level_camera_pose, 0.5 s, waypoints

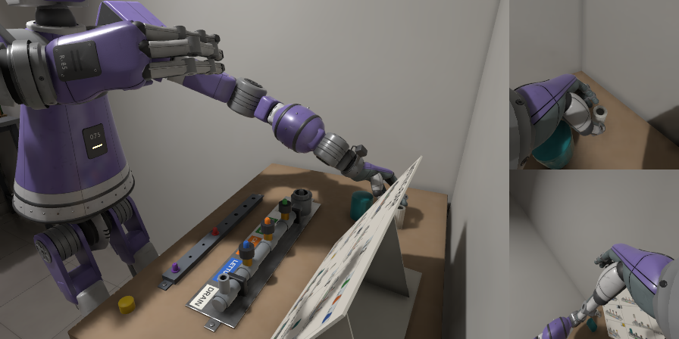R -101 40 424, 51 24 83, 85 -30 -43, 96, tips 15 -12 123, 21 106 124, 4 106 125, -13 107 122. L 343 448 721, 37 79 -49, -80 0 -60, 42, tips 15 -17 125, 24 -74 126, 6 -75 126, -10 -41 66. Base. Camera 1356, -2 42 91, 100 4 0
R475510356551524583585470457096t500500500i500500500m500500500r500500500 L586612430537579451420500440042t500500500i500500500m500500500r500500500 B500500500

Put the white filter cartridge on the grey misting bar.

L587613429537579451420500440023t500491500i500512500m500512500r500500499
